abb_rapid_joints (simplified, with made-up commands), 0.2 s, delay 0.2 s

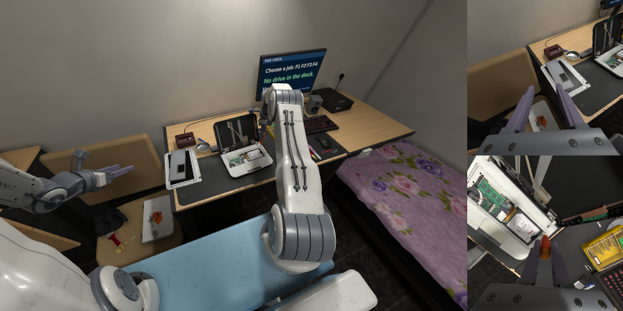R joints 23 68 52 0 60 114, 821 -419 120, 0 0 -100, 68 -73 0, 19. L joints 28 25 137 112 43 21, 712 244 252, 71 -33 -62, -42 -91 0, 45. Torso joints 737. Camera 233 -27 726, 62 -23 -75, -34 -94 0
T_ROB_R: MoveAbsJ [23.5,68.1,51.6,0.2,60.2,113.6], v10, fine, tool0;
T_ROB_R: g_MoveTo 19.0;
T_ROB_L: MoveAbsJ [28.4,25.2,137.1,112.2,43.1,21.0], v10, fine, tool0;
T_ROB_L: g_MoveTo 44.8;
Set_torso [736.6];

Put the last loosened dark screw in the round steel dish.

T_ROB_R: MoveAbsJ [23.5,68.0,51.3,0.2,60.7,132.1], v20, fine, tool0;
T_ROB_R: g_MoveTo 0.0;
T_ROB_L: MoveAbsJ [28.4,25.1,137.1,112.2,43.1,21.0], v10, fine, tool0;
